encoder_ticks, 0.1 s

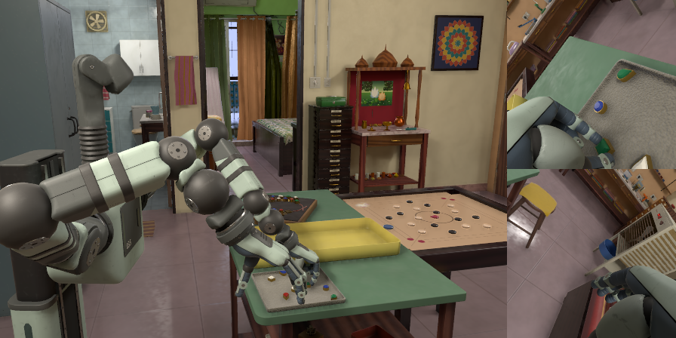R joints 163 61 42 105 70 -12 -51, 479 -363 234, 0 1 -100, 100 0 0, 81, tips 13 -10 103, 18 89 104, 3 90 105, -11 90 102. L joints 130 -7 23 97 28 4 18, 579 86 18, 1 -2 -100, -99 -16 -1, 6, tips 13 -26 104, 13 -52 106, 5 -37 62, -8 -34 55. Torso joints 621. Base. Camera 487 -1018 595, -5 97 -23, 100 5 -1
3905,2737,2521,3241,2847,1906,1470,81,13,-10,103,18,89,104,3,90,105,-11,90,102,3522,1973,2311,3153,2361,2090,2254,6,13,-26,104,13,-52,106,5,-37,62,-8,-34,55,621,0,0,2048

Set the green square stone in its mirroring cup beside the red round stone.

3905,2737,2521,3241,2847,1906,1470,81,13,-10,103,18,89,104,3,90,105,-11,90,102,3522,1973,2311,3153,2361,2090,2254,0,14,-30,103,14,-46,104,5,-37,62,-8,-33,54,621,0,0,2048
